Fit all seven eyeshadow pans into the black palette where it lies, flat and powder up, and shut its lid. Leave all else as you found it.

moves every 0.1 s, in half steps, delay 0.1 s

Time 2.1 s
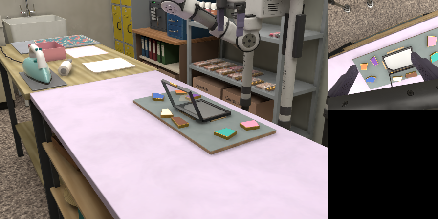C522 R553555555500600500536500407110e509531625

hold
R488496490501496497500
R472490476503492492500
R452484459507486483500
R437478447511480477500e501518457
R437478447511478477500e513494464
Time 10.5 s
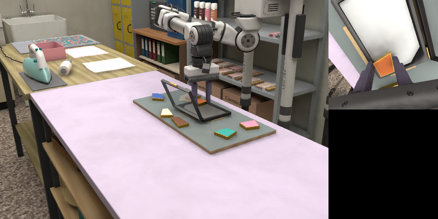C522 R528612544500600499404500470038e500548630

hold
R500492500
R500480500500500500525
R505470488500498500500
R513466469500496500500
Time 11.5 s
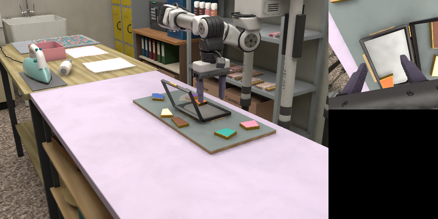C522 R535603522501600500411501455069e505546611

R518506367501462502500
R514512369498462501500
R511516376498464501500
R508524402499474503500
R505528430499484503500
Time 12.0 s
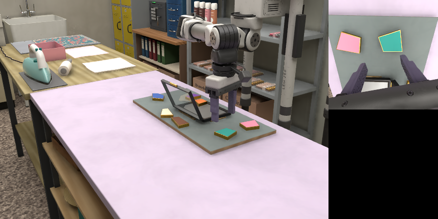C522 R539605490500600501430501429069e522553581

R500520464498492501500
R497508486
hold
hold
R500510500500500500489
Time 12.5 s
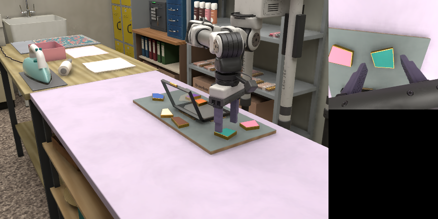C522 R539608483499600501433500425069e529556572

R498518501
R498522501
R500518500
R500514500
R499510498
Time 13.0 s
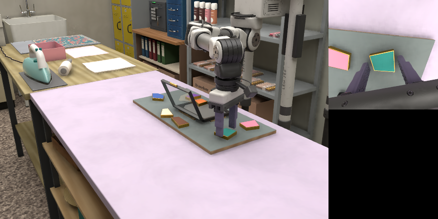C522 R539612483499600501434500425058e529558572

hold
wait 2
R501500502500500500487
hold
R500500500
hold
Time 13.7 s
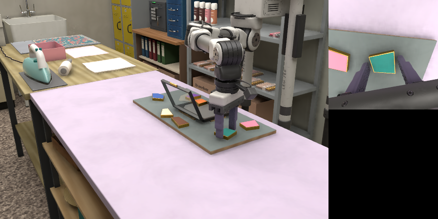C522 R539613483499600501434500425058e529559572

hold
hold
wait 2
R500480513500510500500
R504462529500526500500
R504454547500554500500
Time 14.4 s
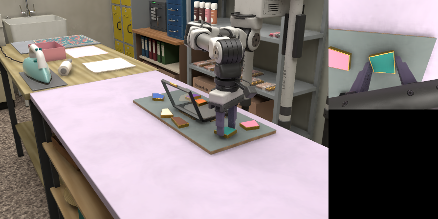C522 R539611485499600501430500428048e528558573

R504464556502576499500
R498476557502592499500
R495482552501598497500
R491488547501600497500
R487492545501600497500
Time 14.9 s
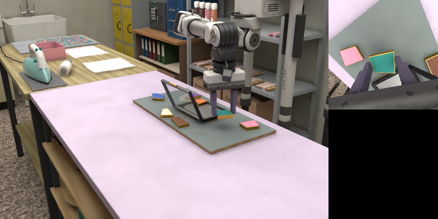C522 R539604498501600500400501493048e519550585

R480496544501600497500
R475498544501598497500
R468504548502596499500e471494553
R466510551502588499500e467506555
R469520545500568500500e471510549
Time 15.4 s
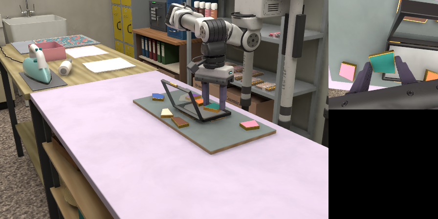C522 R533604510502600498429502571048e512544598

R477526534500544500500e481504537
R488520520500520500500
hold
hold
hold
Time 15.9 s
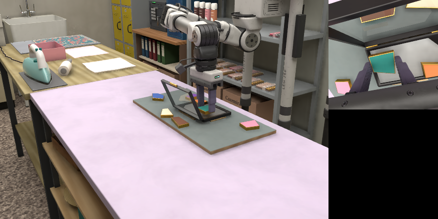C522 R529608516501600497451503587048e508546606

R500502500
R496504502
R496508502
R498510501
R500512500
R500512500
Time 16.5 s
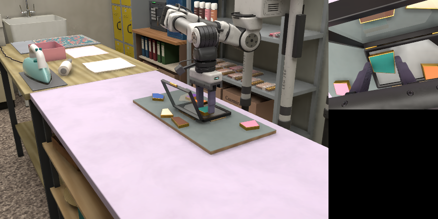C522 R528609516501600497451503587048e507546606

R499512498
R499510494
R498506492
hold
hold
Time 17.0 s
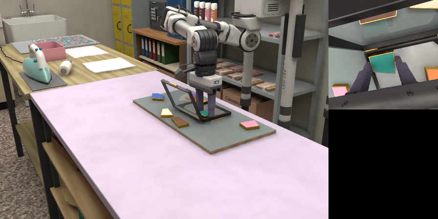C522 R528612516501600497451503587048e507548605

hold
R500502500500502500506
hold
R500500500500500500500
hold
hold
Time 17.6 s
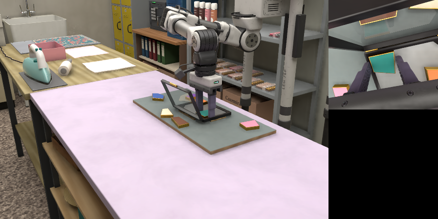C522 R528612515501600497451503587054e507548605

hold
R500494500
R500484500
R497472511500498500512
R488468529500492500500
R471470557500482500500
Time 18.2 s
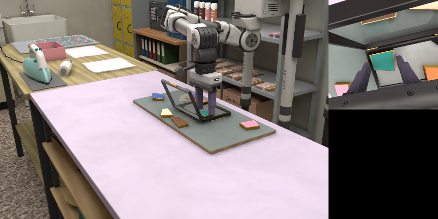C522 R528609516501600497451503587054e508546606

R450476586501466502500
R431482603503454501500
R418490607503448501500
R411496604503444501500
R405500600501440502500
